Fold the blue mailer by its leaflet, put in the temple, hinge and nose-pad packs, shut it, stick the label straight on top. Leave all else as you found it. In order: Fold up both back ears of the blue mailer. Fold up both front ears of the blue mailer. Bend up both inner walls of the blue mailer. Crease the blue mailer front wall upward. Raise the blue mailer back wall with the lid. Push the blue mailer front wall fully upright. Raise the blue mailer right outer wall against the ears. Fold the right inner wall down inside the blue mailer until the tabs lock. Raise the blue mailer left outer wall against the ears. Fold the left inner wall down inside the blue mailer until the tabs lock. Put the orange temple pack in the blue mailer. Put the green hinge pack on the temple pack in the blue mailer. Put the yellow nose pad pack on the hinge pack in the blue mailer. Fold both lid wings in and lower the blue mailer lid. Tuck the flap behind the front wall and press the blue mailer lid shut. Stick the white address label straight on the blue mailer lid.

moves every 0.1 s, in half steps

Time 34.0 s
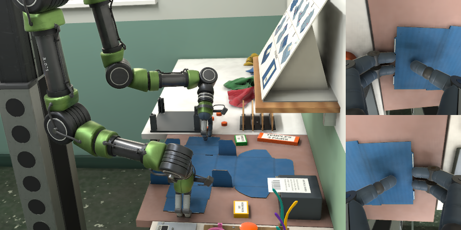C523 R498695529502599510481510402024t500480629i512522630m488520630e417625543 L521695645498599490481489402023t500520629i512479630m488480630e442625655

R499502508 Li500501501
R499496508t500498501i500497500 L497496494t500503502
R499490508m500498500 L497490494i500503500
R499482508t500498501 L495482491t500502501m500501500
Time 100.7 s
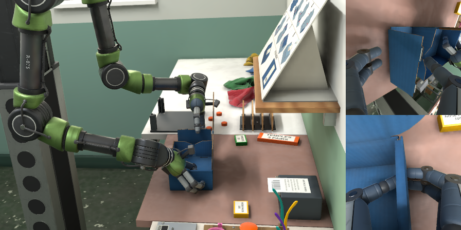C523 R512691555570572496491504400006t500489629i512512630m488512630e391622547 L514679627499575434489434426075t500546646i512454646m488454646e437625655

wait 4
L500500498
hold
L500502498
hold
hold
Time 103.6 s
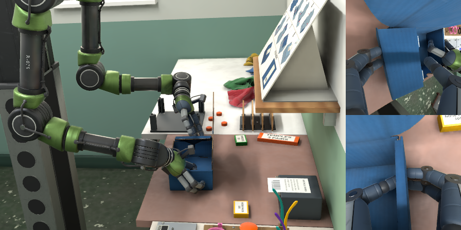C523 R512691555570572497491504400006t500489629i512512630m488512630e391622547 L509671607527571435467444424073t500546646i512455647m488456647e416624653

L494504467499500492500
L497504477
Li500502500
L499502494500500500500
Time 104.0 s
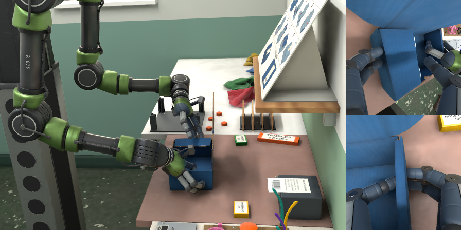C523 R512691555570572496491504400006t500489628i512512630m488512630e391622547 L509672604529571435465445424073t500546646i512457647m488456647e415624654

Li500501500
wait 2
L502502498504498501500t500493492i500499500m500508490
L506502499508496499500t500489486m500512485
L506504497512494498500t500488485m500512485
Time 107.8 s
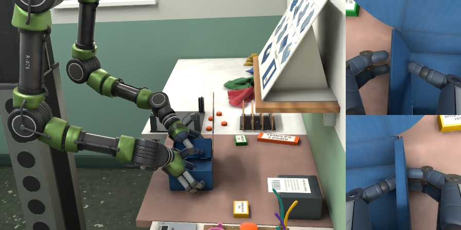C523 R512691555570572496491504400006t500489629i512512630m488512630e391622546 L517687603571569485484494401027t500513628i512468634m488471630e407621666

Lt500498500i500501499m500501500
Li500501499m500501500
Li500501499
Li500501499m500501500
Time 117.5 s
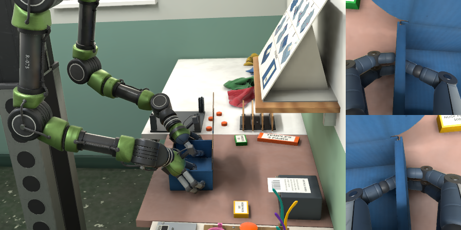C523 R512690555570571496491503400006t500489629i512512630m488512631e391622547 L516691605568572487486496401006t500503628i512480629m488481630e409622665

Lt500497499m500502500
L501526496504494488500
hold
hold
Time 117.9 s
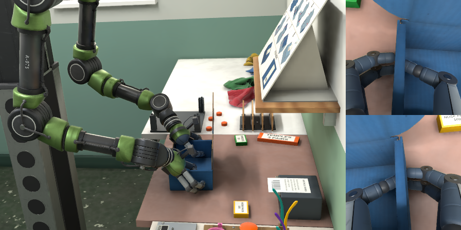C523 R512690555570571496491503400006t500489629i512512630m488512631e391622547 L516691605567573490488497401006t500504629i512480629m488481630e409622665

hold
L503524496
hold
hold
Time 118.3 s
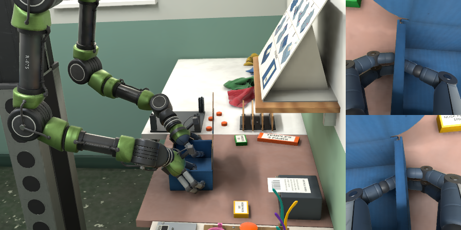C523 R512690555570571496491503400006t500489629i512512630m488512631e391622547 L516691605567573490488498401006t500504629i512480629m488481630e409622665

L503514496502496486500
L503506496
L503502496502496486500
hold
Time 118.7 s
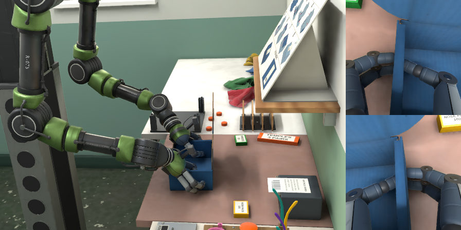C523 R512691555570572496491503400006t500489629i512512630m488512631e391622547 L516691605568573491489499401007t500504629i512480629m488481630e409622666

L501512496t500497498
L500520498
L500524498
L500526500
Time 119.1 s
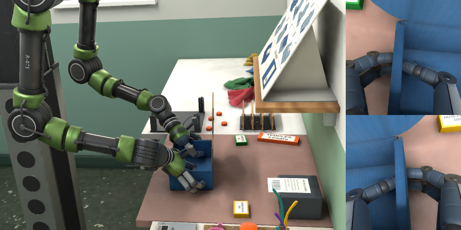C523 R512690555570571496491503400006t500489629i512512630m488512631e391622547 L517691605569572493490499400006t500503629i512479630m488480631e410622666

L500526498
L500524498499500492500
hold
hold
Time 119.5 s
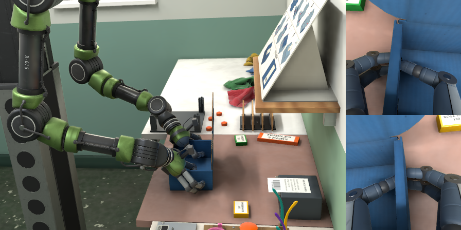C523 R512690555570571496491503400006t500489629i512512630m488512631e391622546 L517692605570571496491503400006t500503628i512479630m488480630e410622666

L496522499493500495500
hold
hold
hold
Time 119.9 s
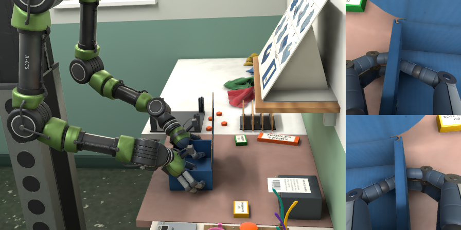C523 R512690555570571496491503400006t500489629i512512630m488512631e391622546 L517692605572570497492503400006t500502628i512478630m488480631e411622667

Rt500501499i500499499m500499499 L494510501m500502500
R502508502t500501500i500499500m500499500 L494502501t500501500i500501500m500501500
R502504502t500498500i500502500m500502500 L494496501t500502500i500498500m500499500
R502498502t500497500i500503500m500503500 L494492501t500503500i500497500m500497500
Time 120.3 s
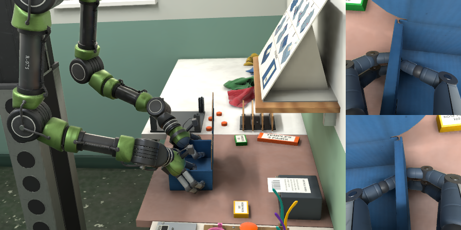C523 R512690555570571496491503400008t500488629i512513631m488513631e390622546 L517692605571571497494502400009t500504628i512478630m488479631e410622667

R502490502t500496500i500504500m500504500 L495484503t500504500i500495500m500495500
R500478502t500492500i500508500m500508500 L495474505t500512500i500492500m500492499
R500456500t500489500i500510500m500509500 L497452510t500519501i500492501m500493500
R498436500502498498500i500508500 L497432510498504502500i500496501m500497500
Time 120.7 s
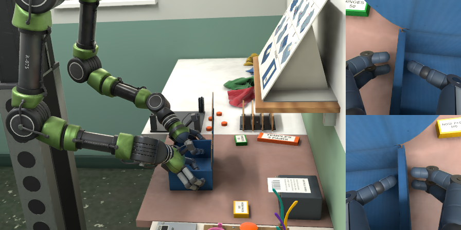C523 R512686555572570496492503400025t500478629i512521631m488521631e389622547 L517686606572570494492500400030t500518629i512470630m488472631e408621668

R490424501505498511500 L491420509496504514500i500501500m500502500
R482422500507496525500m500502500 L483420506496504528500i500504500m500505500
R474428498509496538500 L477428509495504538500i500506500
R469438494508496542500 L470440512496504542500t500501500
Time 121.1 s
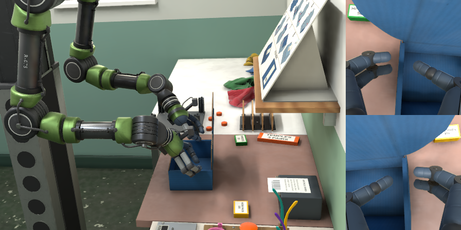C523 R509673556561579501493507400032t500475629i512524631m488524631e388621548 L514674607560579491489496401033t500524629i512474630m488476631e405620667

R461452491510496544500 L463452517496504544500
R455462488510496544500 L459462521496504544500
R452468485510496544500 L457468522496504544500
R452470485508496544500 L454472524496504544500
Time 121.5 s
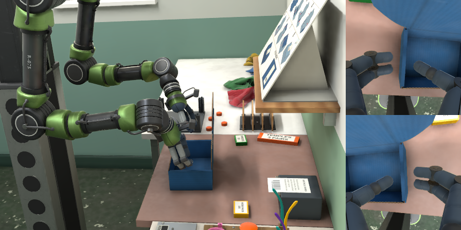C523 R501667554540592507493511401032t500475629i512524631m488524631e393623549 L507667610538592487488491401032t500525629i512476630m488476631e405621663

R452474485508494544500 L454472524496506544500
R455474488509494540500 L457474522496506542500
R467482491506496529500 L470482516498504530500
hold
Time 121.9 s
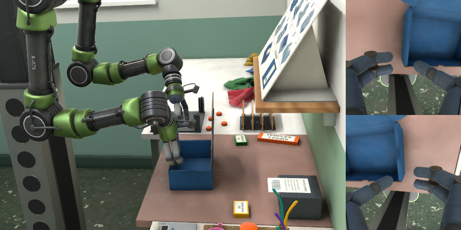C523 R494663552520597512493514401032t500475629i512524631m488524631e398624549 L500664614518597484488486402032t500525629i512476630m488476631e408622659

hold
L496498501
R498500500
hold
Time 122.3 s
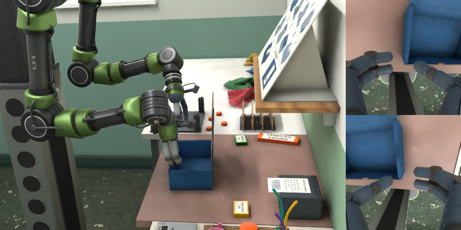C523 R493663552518598512493514401032t500475629i512524631m488524631e399624548 L499663614516597484488486402032t500525629i512476630m488476631e409622659

Lt500504503i500497503m500497503
Lt500522511i500479511m500479511
Lt500549511i500450511m500450511
Lt500565499i500432498m500432498
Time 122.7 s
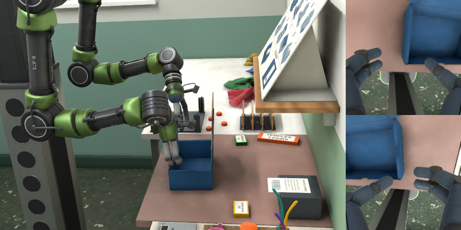C523 R494663552518598512493514401032t500475629i512524631m488524631e399624548 L499663614516597485488486402096t500557642i512444644m488444644e409622659

Lt500555489i500442487m500442487
Lm500466485
Lt500515490
hold
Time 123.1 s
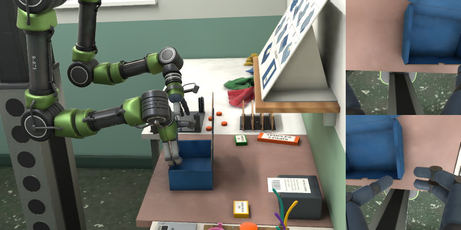C523 R494663552518598512493514401032t500475629i512524631m488524631e399624548 L499663614516597485488486402126t500601628i512399629m488399629e409622659

hold
Rt500498502i500502502m500502502
Rt500487511i500512510m500512510
Rt500469517i500530516m500531516
Rt500458514i500538514m500538514
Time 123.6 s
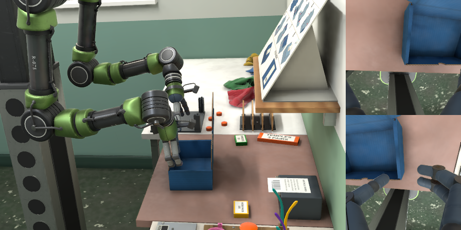C523 R494663552518598512493514401057t500462640i512536641m488536641e399624548 L499663614516597485488486402126t500603627i512398629m488398629e409622659

Rt500464506i500534507m500534507
Ri500519501m500519501
Rt500491499i500512499m500512499
Rt500497499m500506499
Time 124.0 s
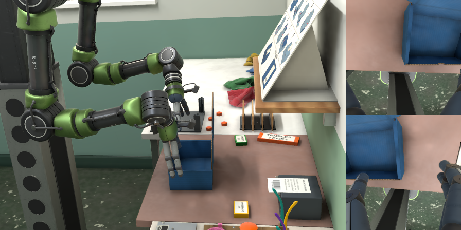C523 R494663552518598512493514401126t500426646i512570647m488571648e399624548 L499663614516597485488486402126t500603627i512398629m488398629e409622659

hold
R507506481500500502500t500508500i500491500m500491500 L510488515496492499500
R523518447497502506500t500512500i500488500m500488500 L530466545492480499500
R540530413495502507500t500511499i500489499 L553448570486468500500
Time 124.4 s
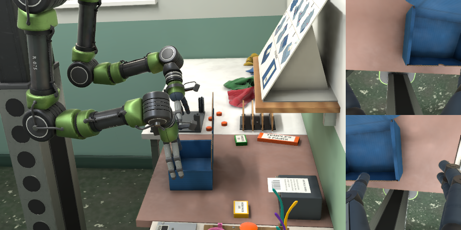C523 R495664549517598512493513401117t500432646i512566647m488566648e402624548 L501662616517597483492485402126t500603627i512398629m488398629e409622658

R551536394495502509500t500506500i500499500m500498500 L569438584484460500500
R559538391495502509500t500508502i500495501m500495501 L581446584484458502500
R565536396495504509500t500503500i500497500m500498499 L590458579484458502500
R574534403493504509500i500497499 L598480566487456504500
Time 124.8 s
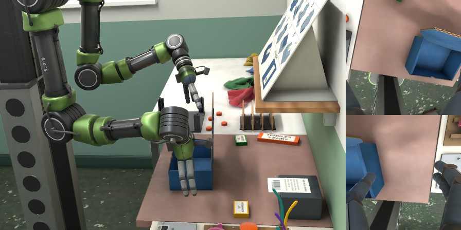C523 R504671531512599509491510401102t500441647i512560648m488560648e417625543 L514652630521595478515475404126t500603627i512398629m488398629e416624652

R587530413493504509500i500498499m500498499 L602506550491456507500
R600524435490502511500t500508501i500494501m500494501 L605530529497454510500
R612514465490502513500t500501500i500499500m500499500 L608552511500456512500
R619504498490504513500t500499500 L607566499502456512500
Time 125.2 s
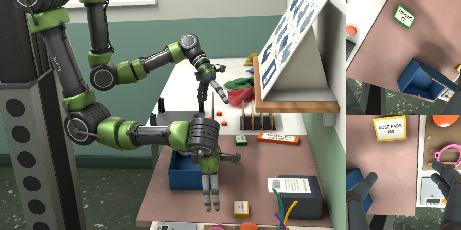C523 R520676519506600505489505401094t500445646i512556647m488557647e436622535 L532656636521596480540473413126t500603627i512398629m488398629e429625653

R619496528490504511500t500496499 L604576492502456512500
R598492538493502507500 L602580490504454513500
R558492530495502503500 L600580490504454513500
L599580487504456513500
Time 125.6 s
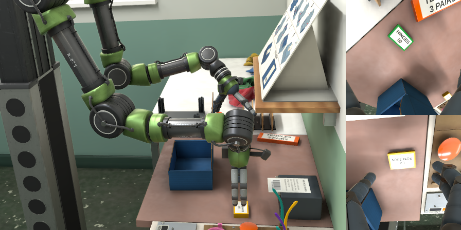C523 R537675523500600500487500401100t500441646i512558647m488558647e453617532 L550669635516598486564479426126t500603627i512398629m488398629e443625654

L597580487504456513500
R498498500 L597580487506456513500
L601576488506456515500
L606566490510458517500
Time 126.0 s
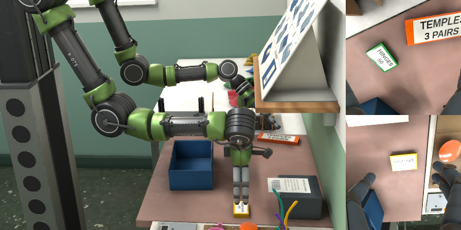C523 R538675524500600500487500401100t500441645i512558647m488558647e453616532 L566683634510599492582487444126t500603627i512398629m488398629e460621652

L612550493513462520500
L595530497514470518500
L559512498509482511500
hold
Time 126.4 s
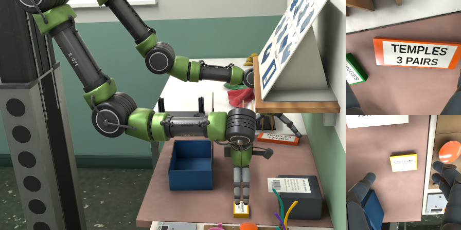C523 R538675523500600500487500401100t500441645i512558647m488558647e453616532 L583690633500600499592500460126t500603627i512398629m488398629e483610649

hold
hold
hold
hold
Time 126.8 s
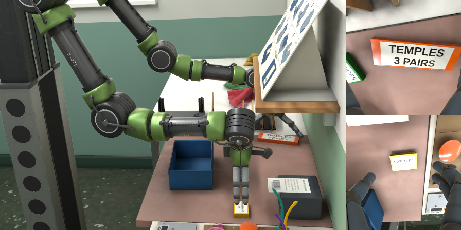C523 R538675524500600500487500401100t500441645i512558647m488558647e453617532 L583690633500600500592500461126t500603627i512398629m488398629e484610648

hold
L514502498t500491506i500509505m500509505
L529504496t500498502i500502501m500502501
L533506496t500491507i500507505m500507505
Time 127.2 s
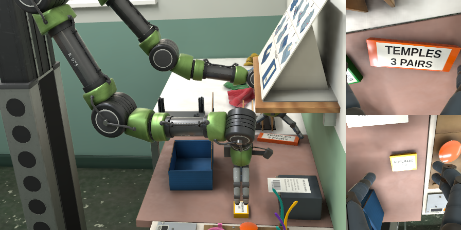C523 R538675523500600500487500401100t500441645i512558647m488558647e453616532 L585690633500600500592500461126t500598630i512403632m488403632e487607648

L525508497t500495503i500505502m500505503
L512508500t500497502i500505503
L504506499t500498501i500504502
L500504500t500497502i500503502m500502501
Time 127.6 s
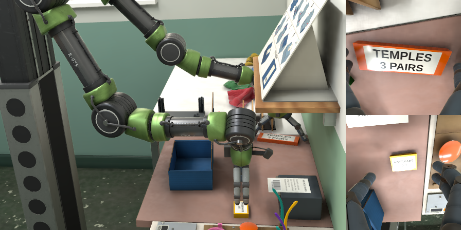C523 R538675523500600500487500401100t500441645i512558647m488558647e453616532 L589692632500600500592500461126t500594633i512408635m488408635e493603647

L498504500t500488506i500510505m500508504
Lt500498501i500502501m500502501
Li500498499m500499499
hold
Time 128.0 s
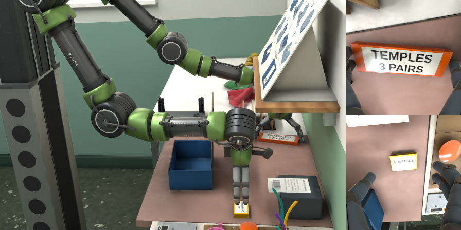C523 R538675524500600500487500401100t500441645i512558647m488558647e453616532 L589693632500600500592500461126t500589636i512412637m488411637e493602647

Lm500498499
Lt500501499
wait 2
L496498501
L494496501
hold
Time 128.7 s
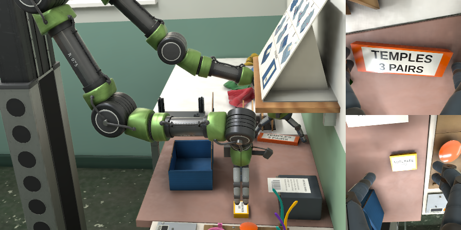C523 R538675524500600500487500401100t500441645i512558647m488558647e453616532 L589693632500600500592500461126t500592634i512409636m488409636e493602647

hold
L496496501
hold
hold
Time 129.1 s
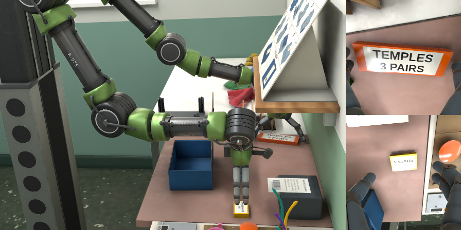C523 R538675524500600500487500401100t500441645i512558647m488558647e453616532 L589692632500600500592500461126t500592634i512409636m488409636e492603647

hold
Lt500496503i500506504m500505504
hold
Lt500497503i500506504m500505504
Lt500497503i500505504m500506504
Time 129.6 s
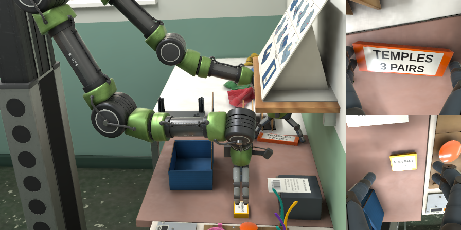C523 R538675524500600500487500401100t500441645i512558647m488558647e453616532 L588692632500600500592500461126t500588637i512414639m488414639e492603647

Lt500497503i500505503m500506504
Lt500495504i500505504m500506504
Lt500493504i500506504m500501501
Lt500496502i500502501m500503501
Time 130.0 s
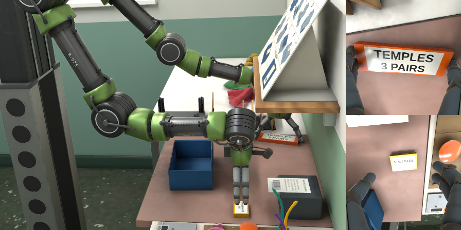C523 R538675524500600500487500401100t500441645i512558647m488558647e453616532 L588692632500600500592500461126t500585640i512417642m488417642e492603647

Lt500493503i500506502m500506503
Lt500490504i500509503m500510504
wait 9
L498494500
L492490501
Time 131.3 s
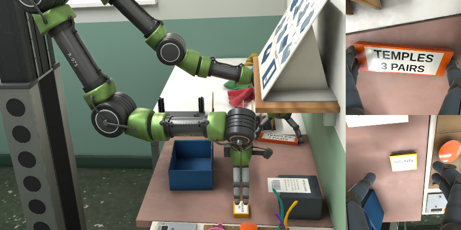C523 R538675524500600500487500401100t500441645i512558647m488558647e453616532 L588692632500600500592500461126t500584640i512419642m488419642e492603647

L484484502
L479484503
L484486502
hold
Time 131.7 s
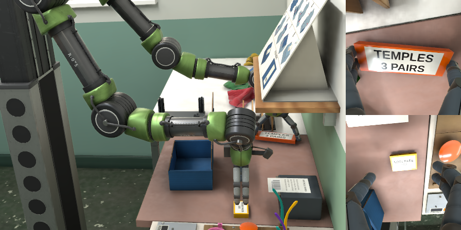C523 R538675524500600500487500401100t500441645i512558647m488558647e453617532 L586690633500600500592500461126t500584640i512419642m488419642e488607648

hold
hold
hold
hold
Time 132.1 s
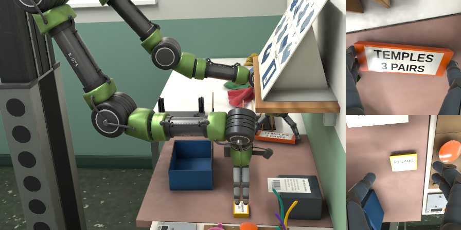C523 R538675523500600500487500401100t500441645i512558647m488558647e453616532 L586690633500600500592500461126t500584640i512419642m488419642e488607648

L483486506485502506500
L464474509472506512500
L427464514466510513500
L397460516472516512500
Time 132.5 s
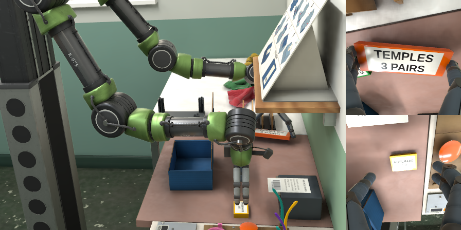C523 R538675523500600500487500401100t500441645i512558647m488558647e453616532 L579686634494599487591500458126t500584640i512419642m488419642e484610651

L371466517483518508500
L361468515491518505500
L357474513500518502500
L357476513504518501500
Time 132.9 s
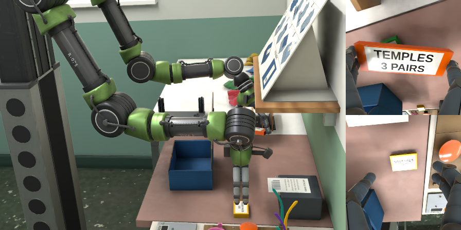C523 R538675524500600500487500401100t500441645i512558647m488558647e453616532 L556681636490598483586499449126t500584640i512419642m488419642e463620654

L355480512508520499500
L355480512510520497500
L355480510510520497500
L356480507510522497500
